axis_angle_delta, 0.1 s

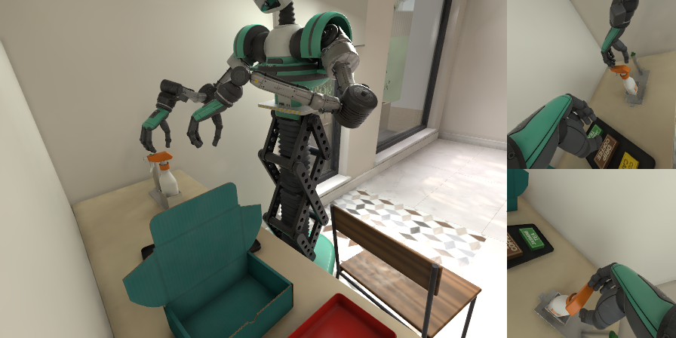R 549 -123 249, -1 1 -100, 99 15 -1, 43, tips 15 18 125, 21 75 125, 4 75 125, -13 76 122, -28 78 109. L 488 140 312, 7 -5 -100, -77 63 -9, 29, tips 15 -25 124, 21 -69 126, 4 -68 125, -12 -69 122, -28 -71 109. Base. Camera 847 852 571, -54 -73 -42, -78 62 -7

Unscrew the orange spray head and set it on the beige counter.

right position: 0.0 0.0 0.0; rotation: -0.02 0.01 -1.00 27.5; thumb: 0.0 0.0 0.0; index: 0.0 0.0 0.0; middle: 0.0 0.0 0.0; ring: 0.0 0.0 0.0; little: 0.0 0.0 0.0
left position: 0.0 0.0 0.0; thumb: 0.0 0.0 0.0; index: 0.0 0.0 -0.1; middle: 0.0 0.0 0.0; ring: 0.0 0.0 0.0; little: 0.0 0.0 0.0
base: 0.0 0.0 0.0
